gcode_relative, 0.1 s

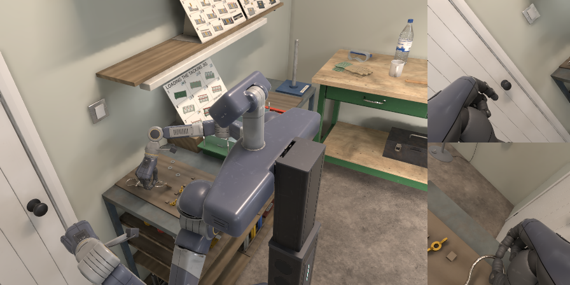R 535 9 88, 1 0 -100, -15 99 0, 0, tips 18 37 107, 19 52 107, 7 45 62, -10 43 56, -22 42 51. L 329 430 311, 46 -13 -88, -85 23 -48, 51, tips 15 -2 124, 14 -92 125, 6 -44 74, -10 -40 66, -21 -39 59. Base. Camera -347 681 1038, 50 -65 -57, -82 -57 -7

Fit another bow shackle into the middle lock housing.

T1 G91 G1 X0.2 Y-0.2 Z8.1 A0.0 B0.0 C0.0 S0.1
